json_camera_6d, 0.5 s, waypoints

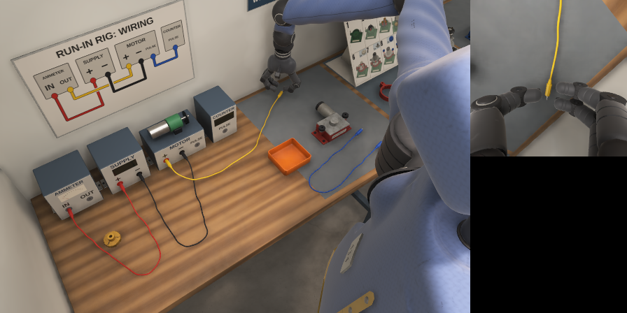R 184 -276 1604, 4 58 81, -93 -26 24, 21, tips 0 -23 158, 15 21 160, -15 21 160. Base. Camera 1142, -3 -62 -79
{"arm": {"position": [0.184, -0.276, 1.604], "rotation": [-0.354, 0.768, -0.534, -0.934, -0.265, 0.238], "gripper": 0.021, "thumb": [0.000, -0.023, 0.158], "index": [0.015, 0.021, 0.160], "middle": [-0.015, 0.021, 0.160]}, "base": [0.000, 0.000, 0.000]}

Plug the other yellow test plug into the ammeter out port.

{"arm": {"position": [0.183, -0.251, 1.638], "rotation": [-0.353, 0.770, -0.531, -0.935, -0.269, 0.232], "gripper": 0.021, "thumb": [0.000, -0.023, 0.158], "index": [0.015, 0.021, 0.160], "middle": [-0.015, 0.021, 0.160]}, "base": [0.000, 0.000, 0.000]}
